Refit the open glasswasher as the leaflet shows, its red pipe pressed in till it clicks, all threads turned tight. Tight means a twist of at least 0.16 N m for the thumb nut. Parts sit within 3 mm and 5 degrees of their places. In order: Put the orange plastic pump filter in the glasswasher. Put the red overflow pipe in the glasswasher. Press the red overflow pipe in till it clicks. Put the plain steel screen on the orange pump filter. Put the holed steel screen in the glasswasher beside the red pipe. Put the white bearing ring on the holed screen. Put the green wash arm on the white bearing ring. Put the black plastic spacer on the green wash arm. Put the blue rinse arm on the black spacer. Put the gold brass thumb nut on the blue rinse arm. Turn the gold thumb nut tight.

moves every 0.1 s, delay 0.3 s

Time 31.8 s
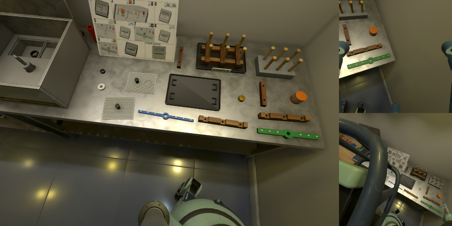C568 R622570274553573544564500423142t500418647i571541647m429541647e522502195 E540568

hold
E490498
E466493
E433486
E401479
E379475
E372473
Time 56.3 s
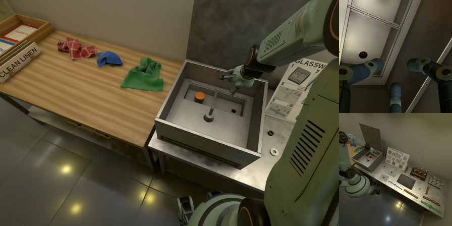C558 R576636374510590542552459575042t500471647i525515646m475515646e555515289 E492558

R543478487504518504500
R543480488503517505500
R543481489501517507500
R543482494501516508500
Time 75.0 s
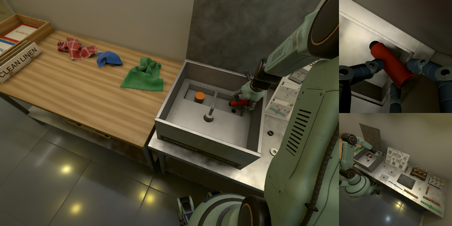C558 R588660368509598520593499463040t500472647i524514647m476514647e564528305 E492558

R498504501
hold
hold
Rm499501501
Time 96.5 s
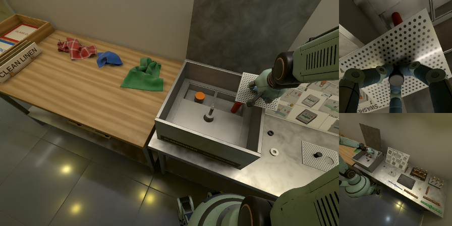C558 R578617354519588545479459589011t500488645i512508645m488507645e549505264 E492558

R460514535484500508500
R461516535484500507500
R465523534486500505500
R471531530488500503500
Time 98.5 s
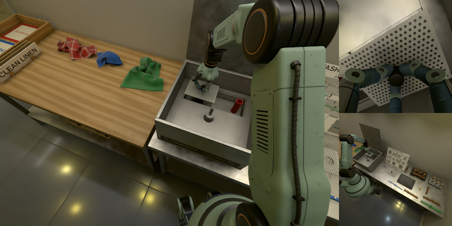C558 R537655384495600496485503599010t500488645i512508645m488507645e544539316 E492558

R501506500
R503501501
R504500502
R503504501502500497500
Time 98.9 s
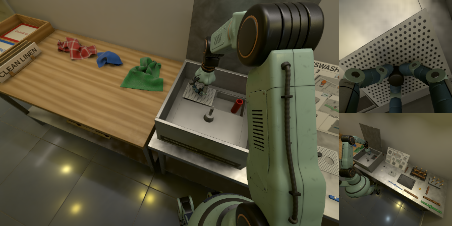C558 R536661384494600495485504599010t500488645i512507645m488507645e544542319 E492558

R500507500504500494500
R500505501
hold
Rt500531477i463477462m536478465
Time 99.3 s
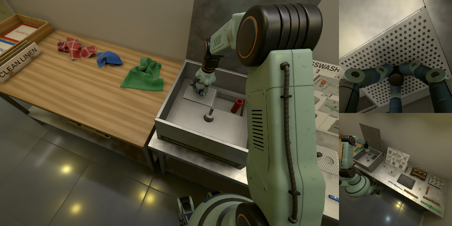C558 R537662384499600498485502599010t500488645i512507645m489507645e543542319 E492558

Rt500532477i462477462m536478464
Rt500525484i469481474m529482476
R501501501t500509495i488493493m511493493
R501500501t500499500i501500500m500501500
R501500501t500497500i502501500m498502500
Rt500496500i504502500m496503500
Rt500491500i508505500m491505501
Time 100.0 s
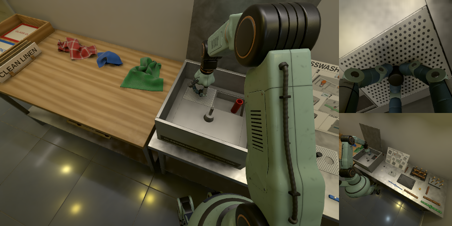C558 R537662384499600499485501599013t500486646i514508645m488507645e543542319 E492558

Rt500489500i509506500
Rt500491501i506504501
Rt500497501i502501501m496502501
Ri499500501m496502502
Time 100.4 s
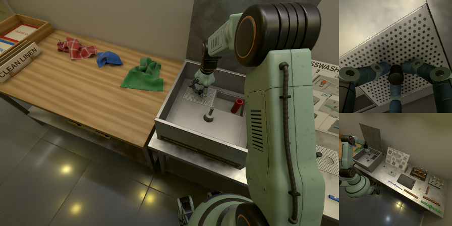C558 R537662384499600499485501599029t500477646i521512645m482511645e543542319 E492558

Rt500502500i498499500m500500501
R501494500t500501499
R502481499t500499500i501500500m499501500
R507468496502500500500t500497500i503501500m497502500
R515460491506500500500i503502500m496502500
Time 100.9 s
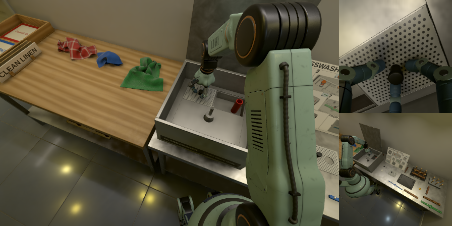C558 R537661384500600499485501599033t500475646i522512646m479512647e543541318 E492558

R523456487508500499500
R527456485508501499500
R529459485509501498500
R534464484511500497500
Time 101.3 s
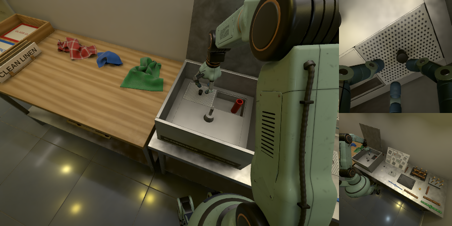C558 R543645381500600507485493599040t500472646i524514646m476514647e546529307 E492558

R539470482513500495500
R544478481514501494500
R547483482514502493500
R547485482513502492500
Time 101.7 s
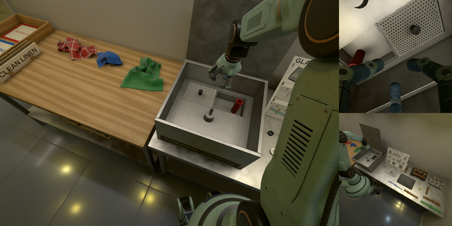C558 R558629375504597524485477596040t500472646i524514646m475514647e550515290 E492558

R548485482513502490500
R547485481512502489500
R546487480508502490500
R548490479502503491500
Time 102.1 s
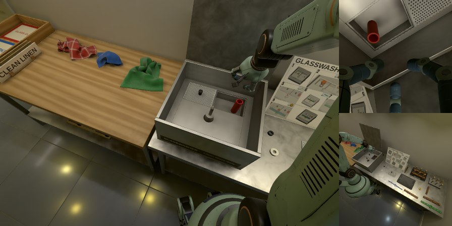C558 R579621367515589543484459590040t500472646i524514646m475514647e552508275 E492558

R548497479497503492500
R548504478495503493500
R548511477493503495500
R546518477492503496500
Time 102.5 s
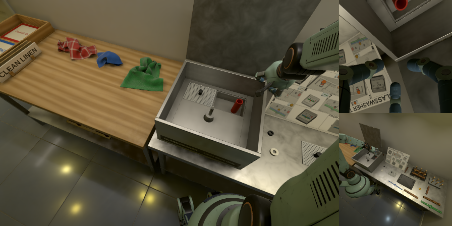C558 R600617359528583547481457588040t500472646i524514646m475514647e554506269 E492558

R543523477491503497500
R541526477491502498500
R540528476491502499500
R538528475491502500500
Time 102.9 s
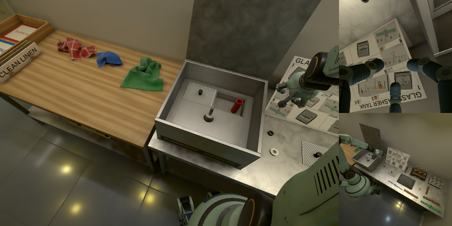C558 R620624348535586537482467593040t500472646i524514646m475514647e560509274 E492558

R538528473489502502500
R537527473487502505500
R536527472487501507500
R535527471489500509500
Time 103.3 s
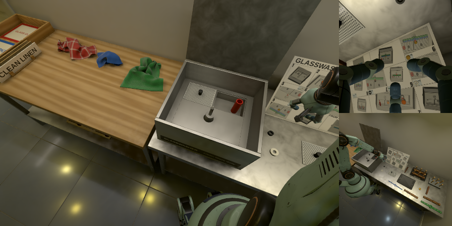C558 R636637337535591524484481597040t500472646i524514646m475514647e572514282 E492558

R534527469491499511500
R533527469493499513500
R531527469495499514500
R530528468497500514500
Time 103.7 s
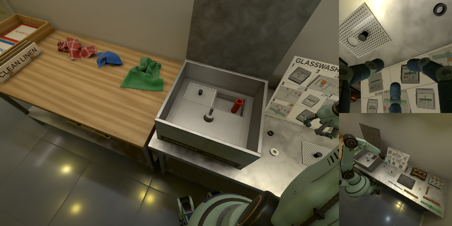C558 R652649323522597507486496599040t500472646i524514646m475514647e588523286 E492558

R524526474498500510500
R514524484498500506500
R506517492
R502507498499500500500
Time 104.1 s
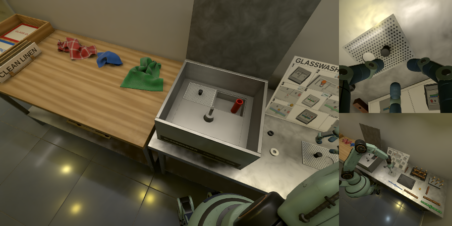C558 R663661310502600502485499599040t500472646i524514646m475514647e606535285 E492558

hold
hold
R499508500
R499516500
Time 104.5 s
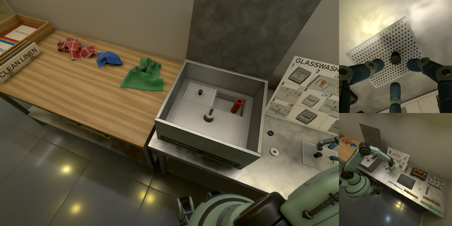C558 R665666308500600500485500599040t500472646i524514646m475514647e610539285 E492558

R500520500
R500521500
R500522500
R500521500
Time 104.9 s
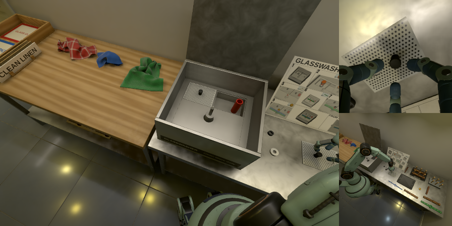C558 R665671308500600500485500599040t500472646i524514646m475514647e612542286 E492558

R500513500
hold
hold
hold
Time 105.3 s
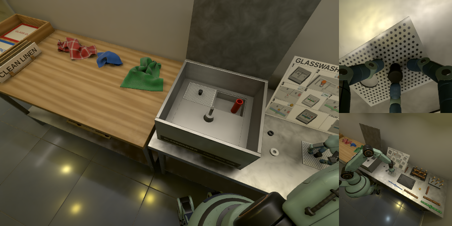C558 R665679308500600500485500599040t500472646i524514646m475514647e615547288 E492558

Rt500511500i491494500m510494500
hold
Rt500512500i490494500m511494500
Rt500504498i494497497m507496497
Rt500519490i476487485m524486484
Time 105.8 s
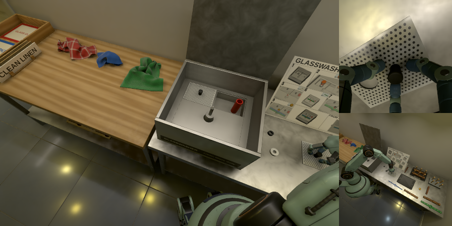C558 R665679308500600500485500599026t500479647i519511647m481511647e615547288 E492558

Rt500531479i463479467m537479466
Ri466480470m534481469
Rt500530479i466479468m535480467
Rt500530478i465479467m535479466
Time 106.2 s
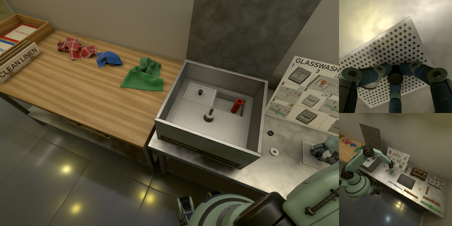C558 R665679308500600500485500599011t500486645i512507644m489506644e615547288 E492558

Rt500531478i464478466m536479465
Rt500531477i464478465m537478464
R499493501500500499500t500532476i463477463m538478462
R498480502t500533475i462477461m538478460
R492468509502500495500t500534474i462476460m539477459
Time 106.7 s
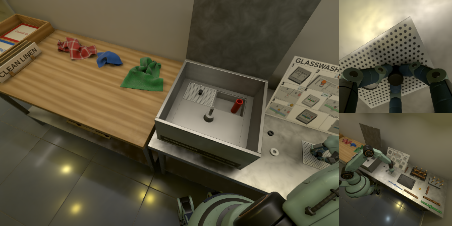C558 R665679308500600500485500599010t500487644i512508644m489507644e615547288 E492558

R483461519503500490500t500535471i460475456m540476455
R475459526503500486500t500538467i458474450m542475448
R472460528504501484500
R471461528506501485500
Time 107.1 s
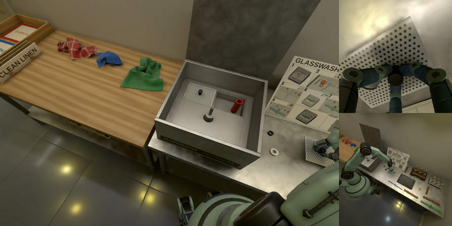C558 R661667312508600503485499599010t500487644i512507644m489506644e605536287 E492558

R471461527508501487500
R471461525510500489500
R470461524511500492500
R469461524510500495500
